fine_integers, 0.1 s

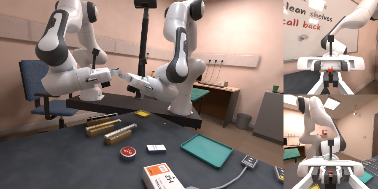R 489 10 245, -40 87 30, 91 42 0, 44. L 482 26 226, 41 -86 30, -91 -42 1, 7. Camera 1067 206 291, -96 -14 -23, -16 98 10
48942,1017,24527,-7169,-11195,-9728,4400,48165,2637,22584,12475,-7843,16895,716

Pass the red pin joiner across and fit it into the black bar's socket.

48969,1057,24510,-7167,-11195,-9724,400,48179,2643,22572,12478,-7841,16892,1
